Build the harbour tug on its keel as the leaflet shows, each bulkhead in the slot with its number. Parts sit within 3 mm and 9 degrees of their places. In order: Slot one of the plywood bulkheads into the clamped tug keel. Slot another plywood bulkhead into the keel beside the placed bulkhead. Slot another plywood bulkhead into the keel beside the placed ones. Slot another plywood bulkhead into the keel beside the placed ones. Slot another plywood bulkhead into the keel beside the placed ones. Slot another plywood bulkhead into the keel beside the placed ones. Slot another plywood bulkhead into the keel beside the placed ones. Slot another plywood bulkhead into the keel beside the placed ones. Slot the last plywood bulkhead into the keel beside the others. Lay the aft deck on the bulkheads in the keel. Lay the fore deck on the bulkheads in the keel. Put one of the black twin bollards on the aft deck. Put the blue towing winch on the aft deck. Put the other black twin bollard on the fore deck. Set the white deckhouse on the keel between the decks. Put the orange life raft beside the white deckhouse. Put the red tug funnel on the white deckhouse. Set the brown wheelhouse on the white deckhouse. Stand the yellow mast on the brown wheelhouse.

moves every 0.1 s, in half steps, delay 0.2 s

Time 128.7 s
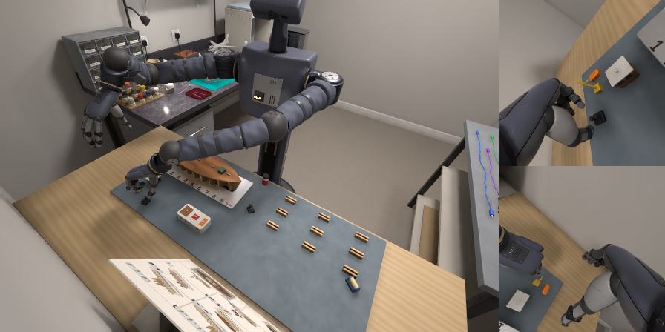C542 R394608400500600500455500411096t515488623i521606624m504606625r487607622l472604602e394596493 L413652379482594471594508466020t515478624i515428625m506456574r490460566l479461560e519594402

Lt500496500i500504500
L500502500e504510501
Lt500496500e504512501
L500504500t500496500i500504500
L500510500498500502500i500504500
L500524500498502502500t500497500i500504500e501530504
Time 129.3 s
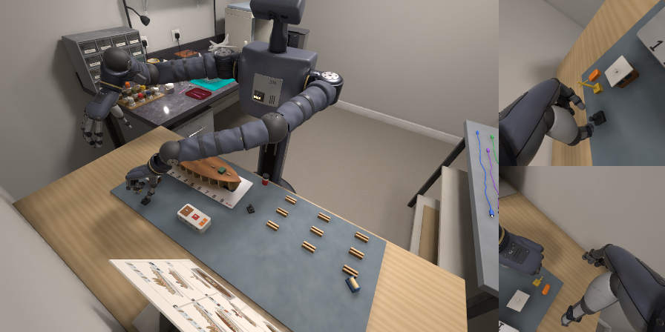C542 R394608400500600500455500411096t515488623i521606624m504606625r487607622l472604602e394596493 L413653379482594471594508466015t516474624i515432625m506456574r490460566l479461560e519595402

L500528498t500497500i500504500e498536508
L502524500t499496500i500504500
L500512502i500504500
L500504500t499496500i500505500
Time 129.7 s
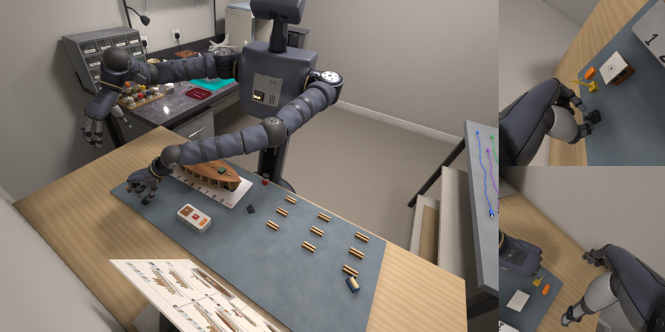C542 R394608400500600500455500411096t515488623i521606624m504606625r487607622l472604602e394596493 L413658379481594470593508465008t516470624i516437625m506456574r490460566l479461560e519601403

Lt500496500i500505500
Lt500496500i500505500
Lt500496500i500505500
Lt500496500i501505500
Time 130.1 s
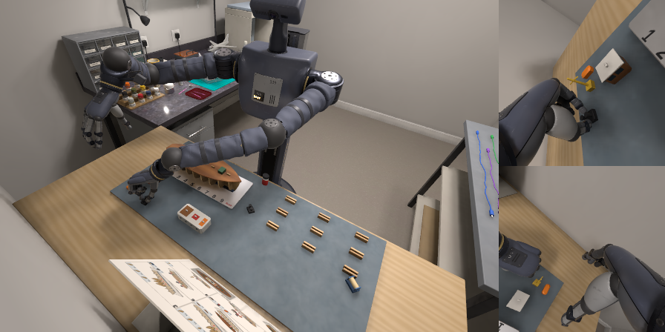C542 R394608400500600500455500411096t515488623i521606624m504606625r487607622l472604602e394596493 L413659379481594470593508465002t515466624i516442626m506456574r490460566l479461560e519601403

L502488500t500496500i501505500
L502470502t500499500i500503500
L507444516500502500500t501496499i501505498m500500499r500500499l500500499
L519420545t501492497i501509496m500500497r500500497l500500497e535454461
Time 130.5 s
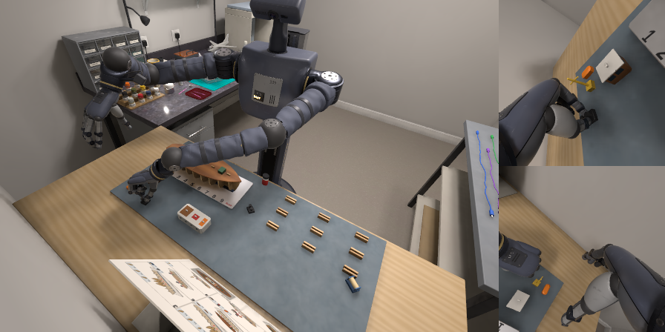C542 R394608400500600500455500411096t515488623i521606624m504606625r487607622l472604602e394596493 L413658379481594470593508465000t515463625i516446626m506456574r490460566l479461560e519601403

L530414574500502500500t501490496i502509496l501500497e551448456
L542424597500504500500t501489497i502510497m500500497r500500497e548452461
L547442611i502511497m500500497r500500497l501499498e539456472
L550458618500504498500m500500497l501500498
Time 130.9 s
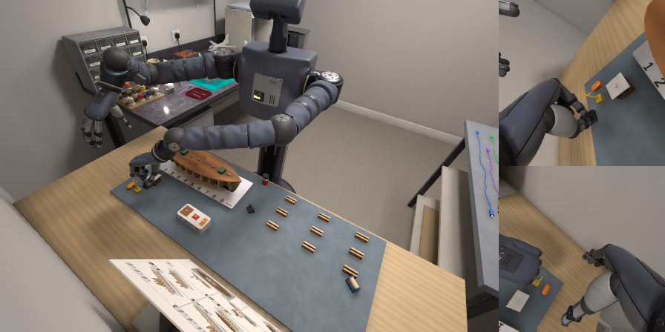C542 R394608400500600500455500411096t515488623i521606624m504606625r487607622l472604602e394596493 L416643388480593470593508464000t515463624i516447625m506456572r490460564l479461558e526592396

L549470620502506498500i501510496m500500497r500500497l500500498
L549484620502506498500m500500497r500500497l500500498
L541498601
L528512568500502500500m500500497r500499497l500499498
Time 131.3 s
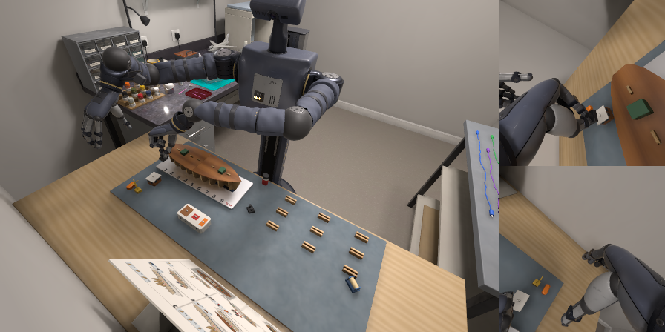C542 R394608400500600500455500411096t515488623i521606624m504606625r487607622l472604602e394596493 L426633413479593471592508461000t514463625i517448626m506456568r490460561l479460555e533583391

L514516536e495498503
L505508513e498496502
L501500504m500499498r500499499l500499498
hold
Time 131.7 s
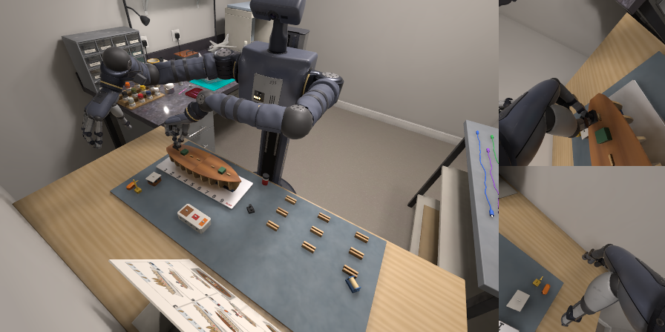C542 R394608400500600500455500411096t515488623i521606624m504606625r487607622l472604602e394596493 L433634429479593471591508459000t514463625i517448625m507456565r490459558l479459553e533582391

hold
L500506500502496498500r499499499
L502512500505494497500
L498516500505496497500
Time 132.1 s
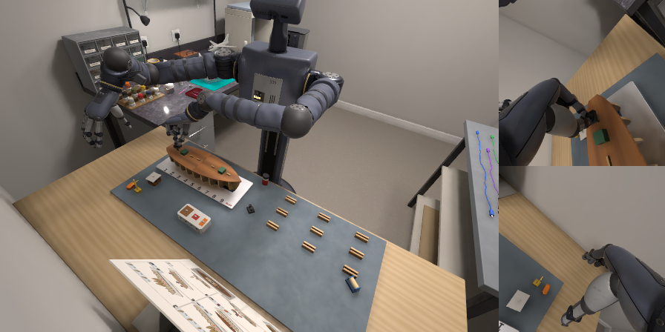C542 R394608400500600500455500411096t515488623i521606624m504606625r487607622l472604602e394596493 L433634429479593471591508459000t514463625i517448625m507455563r490459557l478458551e533582391

L495514497
L498512500
L502512500
hold
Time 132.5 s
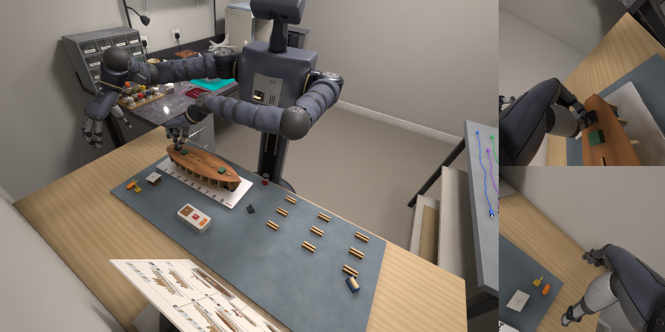C542 R394608400500600500455500411096t515488623i521606624m504606625r487607622l472604602e394596493 L432637429481595474592508462000t514463625i517449625m507455563r490458556l478458551e532584392

hold
L502504500500498500500
hold
hold
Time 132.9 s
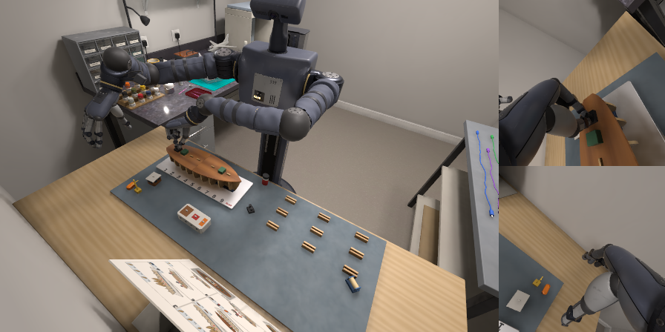C542 R394608400500600500455500411096t515488623i521606624m504606625r487607622l472604602e394596493 L433638429481595473592508462000t514463625i517449625m507455563r490458556l478458551e532585392

L500502500t501492497i501506498r500499500
Lt500497499i500502499
L502502498t500501500i500499500r500501500
Lt500502500i500498500r500501500
L502502498t500504500i499496500
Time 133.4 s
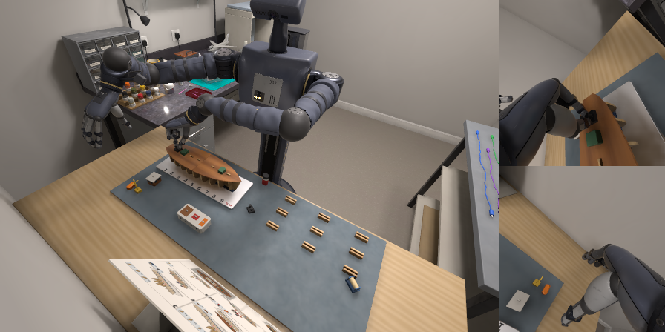C542 R394608400500600500455500411096t515488623i521606624m504606625r487607622l472604602e394596493 L432638429481595474593508463000t514463625i517449625m507455563r490457556l478458551e532585392

L502498498t500505500i499495500
L502482498t501505500i499490500m500502503r500500503l500501504
L507464495t501503500i499490500m500503505r500501504l500501503
L532462474502496498500t501501500i499494500m500501507r500501507l501502506
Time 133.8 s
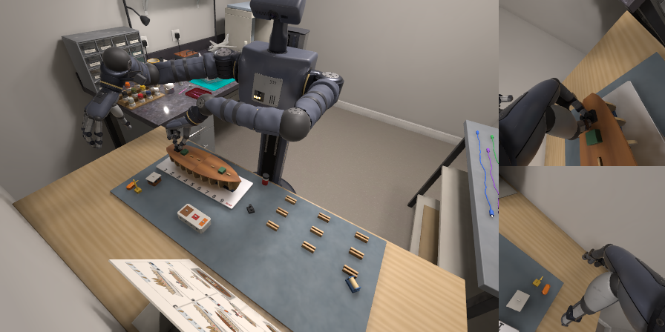C542 R394608400500600500455500411096t515488623i521606624m504606625r487607622l472604602e394596493 L433638429481595473593508463003t514468625i516444625m507455563r490458556l478458551e533584391

L560470450502492498500l500501503e569478466
L586484427504488499500i500501500m500500504r500500504l500500503e595482460
L598496417507486497500m500500502r500500502l500500502
L603504414507486495500m500500502r500500502
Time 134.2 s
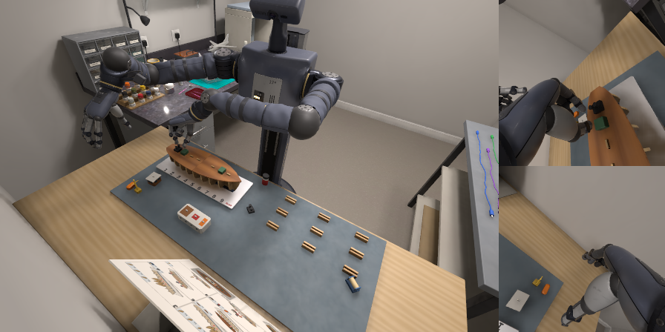C542 R394608400500600500455500411096t515488623i521606624m504606625r487607622l472604602e394596493 L440631424483595474594508466007t515469625i515436625m507457570r490460563l478460556e540581388

L603508416507486495500m500500502r500500502
L603510416507486495500l501500501
L603512414507484495500m499499502e622502496
L603514414507484497500e620504506
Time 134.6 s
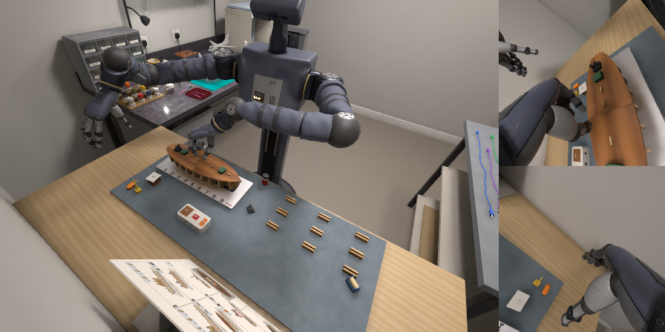C542 R394608400500600500455500411096t515488623i521606624m504606625r487607622l472604602e394596492 L462631406487596477597508476007t515469625i515437625m507457572r490460565l478460558e566581381

L601512414505486497500e611506515
L601514416505486497500e610506523
L601516416507486497500
L603516414507486497500
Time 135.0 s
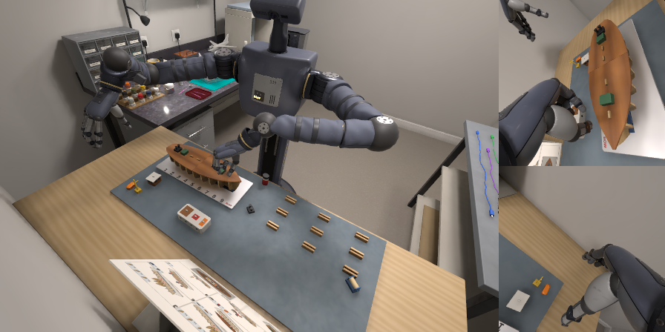C542 R394608400500600500455500411096t515488623i521606624m504606625r487607622l472604602e394596493 L485634388491598480599507487007t515469625i516437625m506457574r490459566l479460559e592583382

L603514414507486497500
L601516414507484497500
L601518416507484497500
L601516416506486499500e552506532
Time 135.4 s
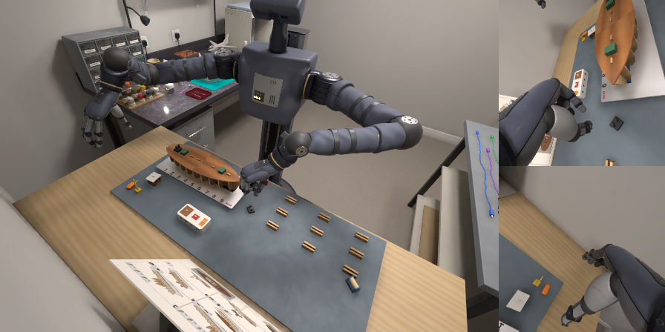C542 R394608400500600500455500411096t515488623i521606624m504606625r487607622l472604602e394596493 L508637370494599484600506498007t515469625i516437625m506456574r490459566l479460559e613586390

L603518414506486499500e544502530
L601518414506486499500e532504523
L601520416506486499500
L601520416506484499500
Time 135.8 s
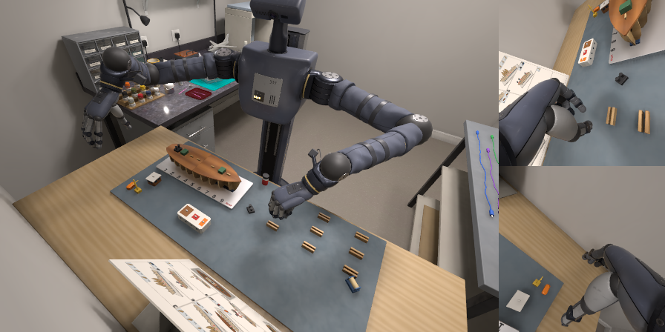C542 R394608400500600500455500411096t515488623i521606624m504606625r487607622l472604602e394596493 L530641352495599489599506510007t515469625i516437625m506456574r490459566l479460559e624587397

L603520416506484499500
L601522416506486499500
L601524416506486499500
L596524419506486499500e475510482
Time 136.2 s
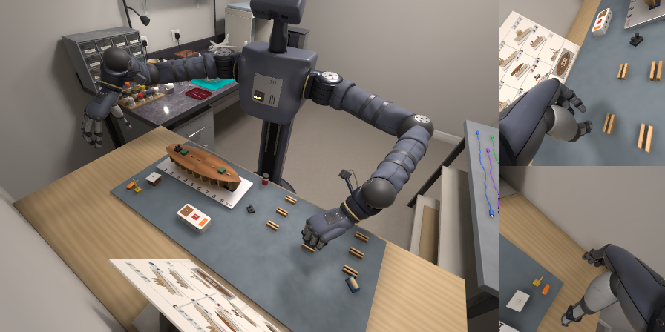C542 R394608400500600500455500411096t515488623i521606624m504606625r487607622l472604602e394596493 L553645334496600494598505522007t515469625i516437625m506456574r490459566l479460559e628590400

L591524424504486499500e468506478
L568520443502490498500
L543514464502494498500
L520506482
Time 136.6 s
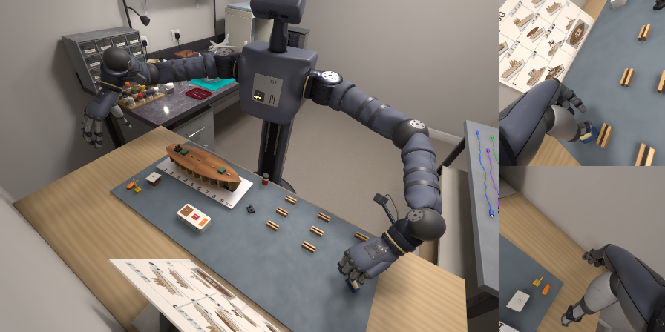C542 R394608400500600500455500411096t515488623i521606624m504606625r487607622l472604602e394596493 L574651317496600498595504532007t515469625i516437625m506456574r490459566l479460559e623592396

hold
hold
L500496500502490500500t500504499i499496500
L500494500503480503500t500511499i499488500
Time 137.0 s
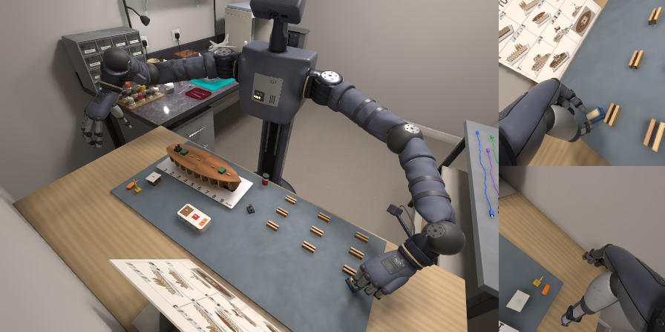C542 R394608400500600500455500411096t515488623i521606624m504606625r487607622l472604602e394596493 L580653312496600499594504534007t515469625i516437625m506456574r490459566l479460559e619594394

L498492500507462504500t500511500
L498490502509446504500i500492500
L498490502510432508500
L498492502511422513500
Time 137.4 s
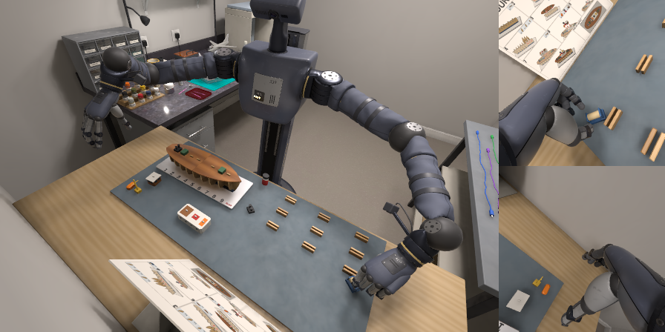C542 R394608400500600500455500411096t515488623i521606624m504606625r487607622l472604602e394596493 L580652312495600502587504549020t515478624i515428625m506456574r490459566l479460559e622593396

L497496503511424515500e533480526
L497498503509430514500
L497502503505434515500
L497504503503436515500
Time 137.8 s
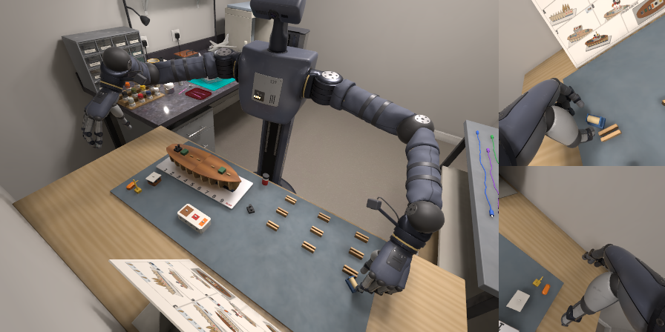C542 R394608400500600500455500411096t515488623i521606624m504606625r487607622l472604602e394596493 L579650312485599505550503587025t515481625i515426625m506456574r490459566l479460559e630589402

L497504503503438513500
L497506503501438515500
L497508503499438514500
L500506502500450510500
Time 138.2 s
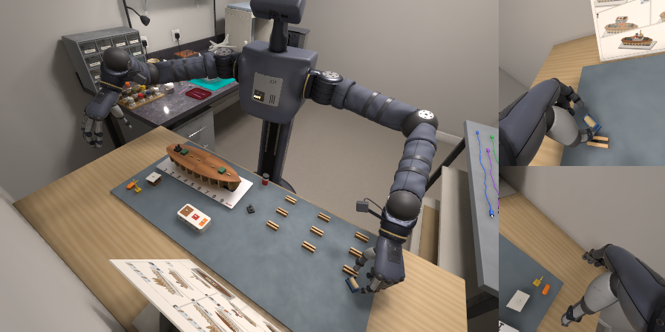C542 R394608400500600500455500411096t515488623i521606624m504606625r487607622l472604602e394596493 L578651313474597498504503600025t515481625i515426625m506456574r490459566l479460559e633588405

L500502502498468508500
L498502500499484504500
L500502500
hold
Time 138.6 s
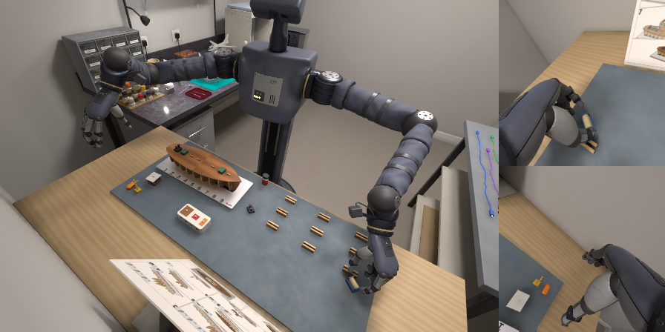C542 R394608400500600500455500411096t515488623i521606624m504606625r487607622l472604602e394596493 L577652313469594486468503595025t515481625i515426625m506456574r490459566l479460559e633589406

hold
L500518502
L498532502500502500500e494502492
L498530500e494500492
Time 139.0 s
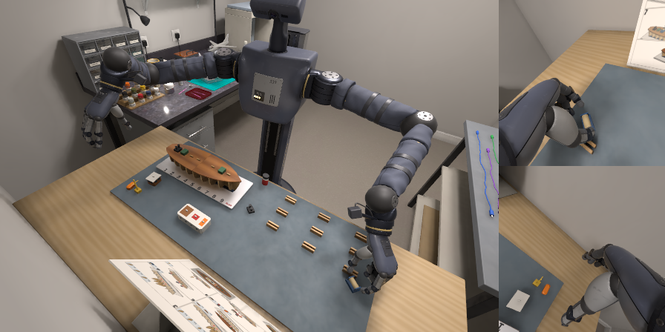C542 R394608400500600500455500411096t515488623i521606624m504606625r487607622l472604602e394596493 L577652313469594486466503594025t515481625i515426625m506456574r490459566l479460559e633589405

L500516498
hold
hold
hold
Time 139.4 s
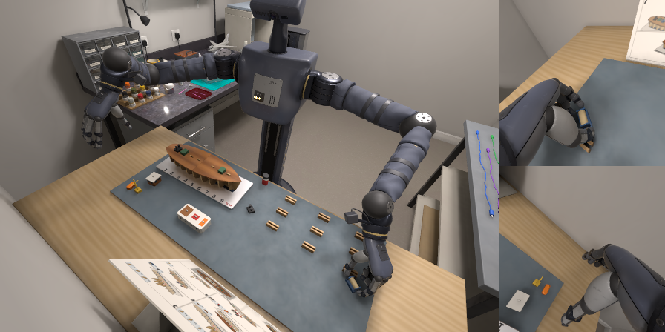C542 R394608400500600500455500411096t515488623i521606624m504606625r487607622l472604602e394596493 L577658313469594486467503594025t515481625i515426625m506456574r490459566l479460559e632589404

hold
Lt500494500i500504500
Lt500493500
Li500504500
Lt500495500i500504500
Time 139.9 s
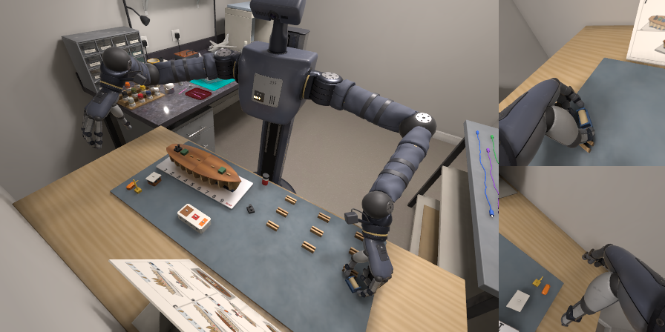C542 R394608400500600500455500411096t515488623i521606624m504606625r487607622l472604602e394596493 L577658313469594486467503594021t515478625i515427625m506456574r490459566l479460559e632589404

Lt500500499i499502500
Lt500495499i500505499r500500499
Lt501490497i501510498m500500497r500500497l500500498
Lt501485497i502514497
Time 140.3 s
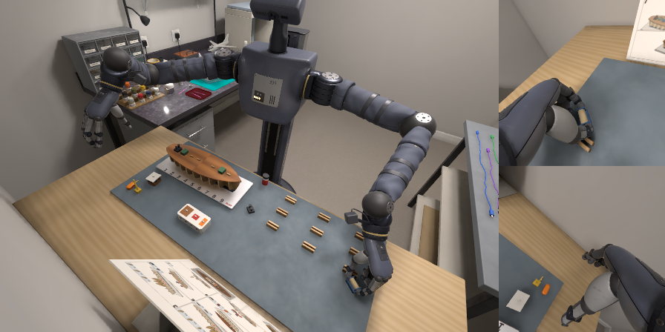C542 R394608400500600500455500411096t515488623i521606624m504606625r487607622l472604602e394596493 L577658313469594486467503594017t515475625i515429626m506456574r490459566l479460559e632589404

L500498500m501500497r500500497l501500497
L500482500t501486497m501500497r500500497
L495462503i501514497m500500497l501499498
L477442521500504500500m500500497r500500497l500500498
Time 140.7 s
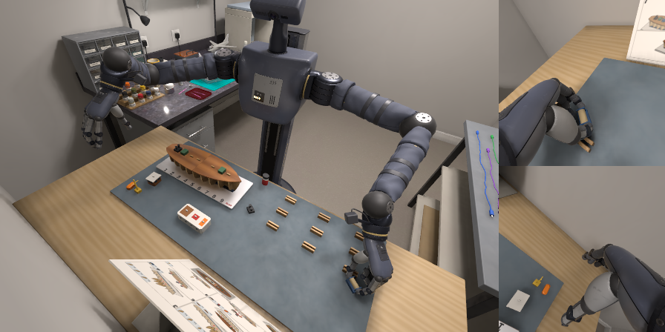C542 R394608400500600500455500411096t515488623i521606624m504606625r487607622l472604602e394596493 L577658313469594486467503594014t515473624i515430625m506456571r490460563l479460557e632589404

L452434542500510500500m500500497l500500498
L427442562500514500500
L412458574502516500500m500500497r500499497l500499498
L402468581502518500500e490490492
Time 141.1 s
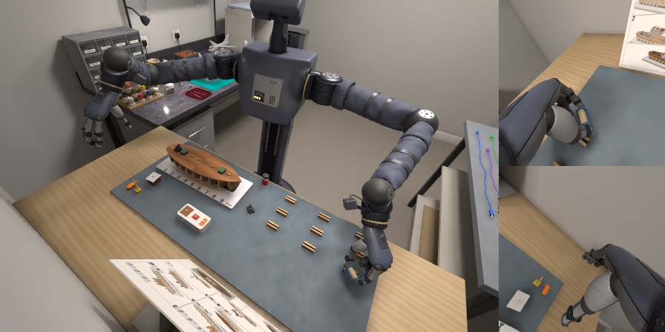C542 R394608400500600500455500411096t515488623i521606624m504606625r487607622l472604602e394596493 L572647318468594487470503595014t515473624i515430625m507456568r490460560l479460554e634587406

L400474582500520500500e483486484
L402476583500520500500m500499498r500499498l500499498
L401480584502520500500
L399482584502520500500
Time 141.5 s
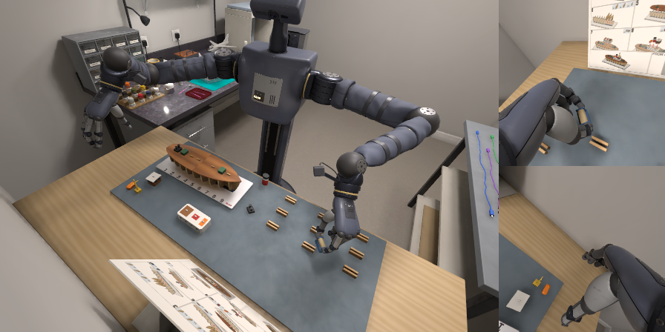C542 R394608400500600500455500411096t515488623i521606624m504606625r487607622l472604602e394596493 L551639334467594491483503598014t515473624i515430625m507456565r490459557l479459552e633585405

L400484582500520500500r499498499e448490460
L399484584500518500500e440484458
L399484584502518500500e428482455
L401488584502520500500e419488457
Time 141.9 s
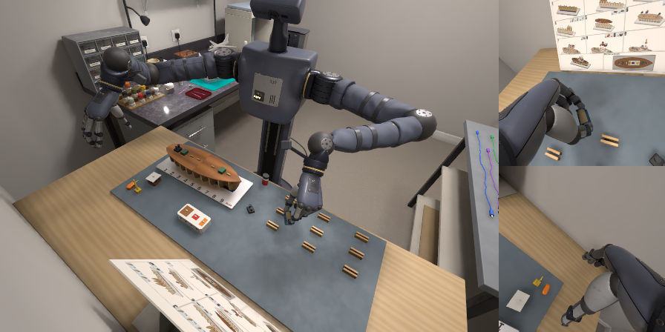C542 R394608400500600500455500411096t515488623i521606624m504606625r487607622l472604602e394595493 L529635353466594496497503600015t515473624i515430625m507455563r490458556l478458551e624584397

L399488584500520500500e409486457
L401492584500520500500e400492461
L399490584502520500500e397490467
L399492584502520500500e391492474
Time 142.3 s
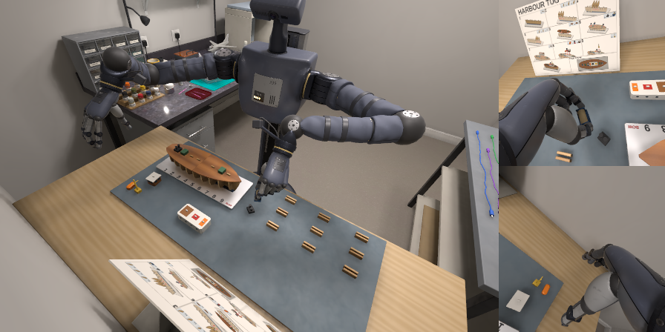C542 R394608400500600500455500411096t515488623i521606624m504606625r487607622l472604602e394596493 L507632371466594501511503599015t515473624i515430625m507455563r490457556l478458551e607580387

L399492584500518500500e385490481
L399496584500518502500e383492490
L399498584500518502500e381494500
L401500584500520500500e381498510
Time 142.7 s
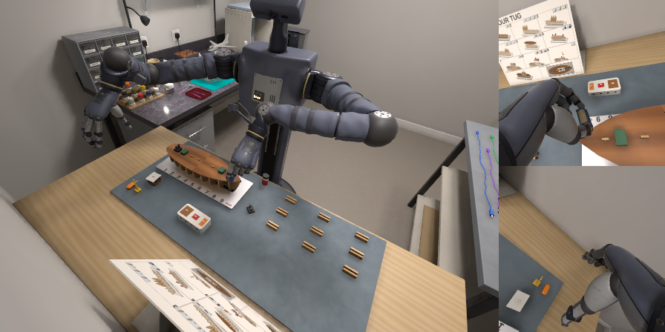C542 R394608400500600500455500411096t515488623i521606624m504606625r487607622l472604602e394596493 L485630389467594506525502597015t515473624i515430625m507455563r490457556l478458551e583578381

L401502584500520500500e383504519
L404508581502518500500e392508525
L412510574502516502500e403510530
L434514555500512502500t500486496i503514496e429512525
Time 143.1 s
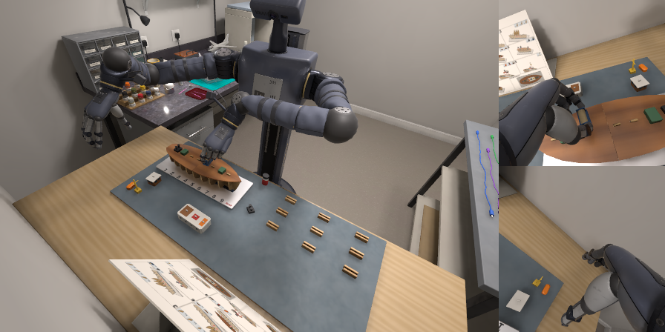C542 R394608400500600500455500411096t515488623i521606624m504606625r487607622l472604602e394596493 L463630407468594511539503592015t515473624i515430625m507455563r490457556l478458551e557578383

L462514534500508502500e460510516
L484508515
hold
hold
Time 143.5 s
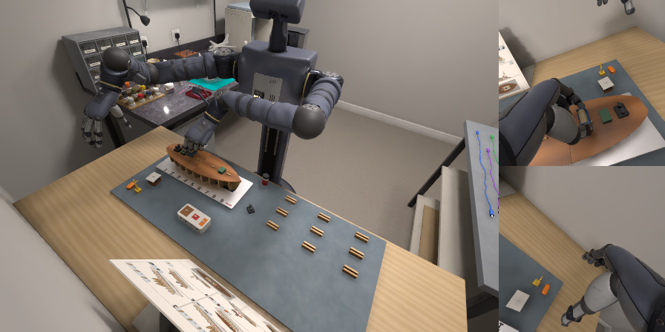C542 R394608400500600500455500411096t515488623i521606624m504606625r487607622l472604602e394596493 L448633420469594514547502588015t514473624i516431625m507455563r490457556l478458551e540580388

hold
L500500500
hold
L500504500
L502510502502496498500
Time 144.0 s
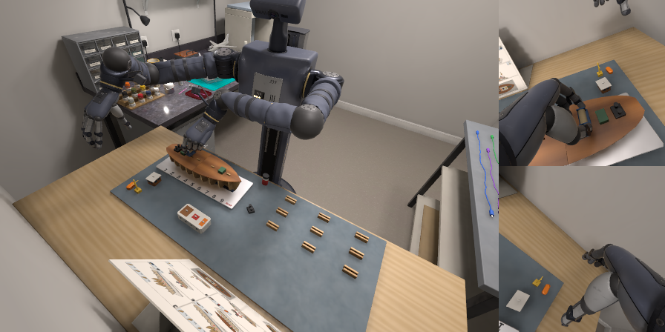C542 R394608400500600500455500411096t515488623i521606624m504606625r487607622l472604602e394596493 L447633420468594515548503588015t514473624i516431625m507455563r490457556l478458551e540580388

L502514502502494498500t503486497i501513497
L500514500
L498514498
L500512500
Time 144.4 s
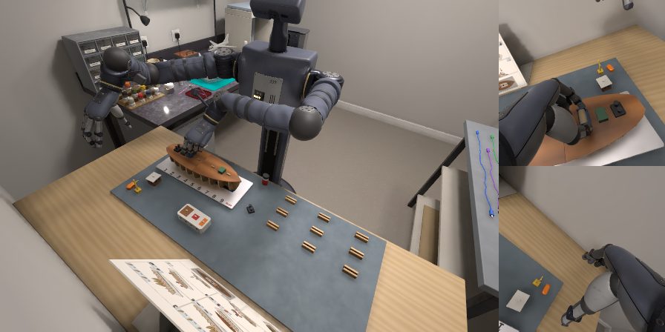C542 R394608400500600500455500411096t515488623i521606624m504606625r487607622l472604602e394596493 L447636421468594515545501589015t514473624i516431625m507455563r490457556l478458551e539581388

L502508500
hold
L500502500
hold
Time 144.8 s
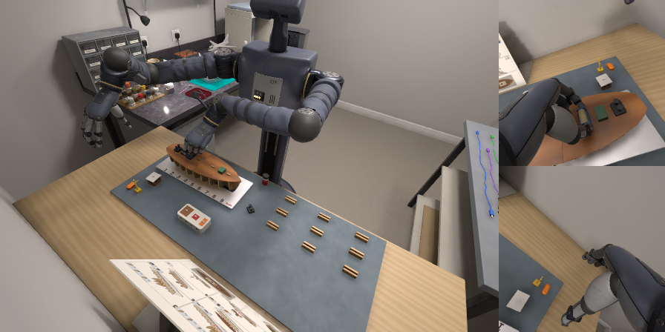C542 R394608400500600500455500411096t515488623i521606624m504606625r487607622l472604602e394596493 L447638420468594515545501589015t515473624i516430625m507455563r490457556l478458551e539583388

hold
Lt501493499i501507499
L500500500t499500500i500501500
Lt500501500i500498500
Lt500503500i500497500
L498500498t500504500i500496500
L498496498t500507500i500495500m500501503r500501502l500501501
L500480498i499497500m500500506r501504504l501502505
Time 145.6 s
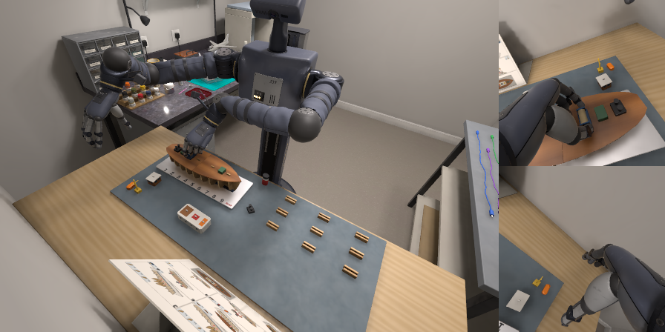C542 R394608400500600500455500411096t515488623i521606624m504606625r487607622l472604602e394596493 L447638420468594515545501589019t515476625i516428625m507455563r490457556l478458551e539583388

L505464495498502500500i499499500m500502507r500501505l500501504
L530456474494510490500m500500506r500501503l501502504e536460487
L560458452487518483500m500500505r500500506l500501504e564450479
L582470434482526478500l501501504e587452476
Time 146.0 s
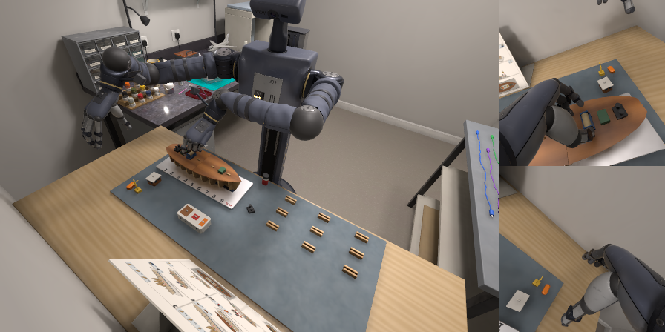C542 R394608400500600500455500411096t515488623i521606624m504606625r487607622l472604602e394596493 L450631418472595514548502588026t515482625i515424625m507457570r490459560l478460555e542578387

L595486425479530475500m500500502e599460479
L599500424475530474500m500500501r500500502
L599510424473530473500l500500501
L597520425475528476500
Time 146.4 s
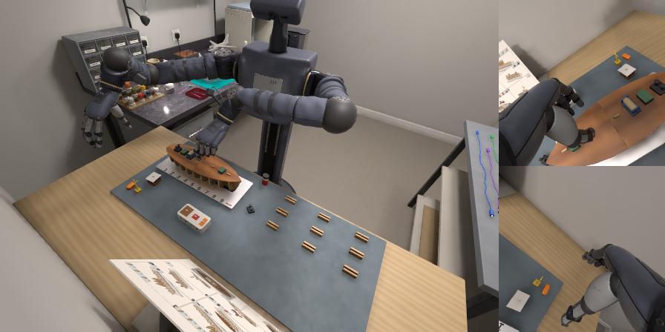C542 R394608400500600500455500411096t515488623i521606624m504606625r487607622l472604602e394596493 L467627404488599504563504577026t515482625i515424625m507456573r490459565l479461559e557571384

L594530427474528480500e597502499
L594544429471528481500e596508503
L589556434473526484500e591522506
L576572443476522487500e574536506
